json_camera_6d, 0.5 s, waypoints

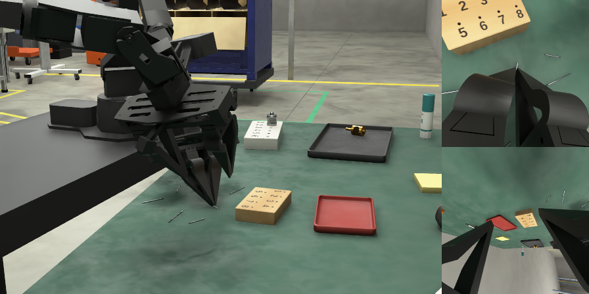R -19 25 779, 40 73 56, -84 4 54, 66. L -16 81 973, 30 93 -22, -85 15 -51, 1. Camera 1162, -1 -97 -26
{"right": {"position": [-0.019, 0.025, 0.779], "rotation": [-0.371, 0.685, -0.627, -0.839, 0.042, 0.543], "gripper": 0.066}, "left": {"position": [-0.016, 0.081, 0.973], "rotation": [0.443, -0.344, -0.828, -0.845, 0.149, -0.513], "gripper": 0.001}}

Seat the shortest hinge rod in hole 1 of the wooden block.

{"right": {"position": [-0.019, 0.025, 0.779], "rotation": [-0.370, 0.685, -0.628, -0.839, 0.044, 0.542], "gripper": 0.066}, "left": {"position": [0.004, 0.048, 0.961], "rotation": [0.590, -0.321, -0.741, -0.765, 0.068, -0.640], "gripper": 0.000}}
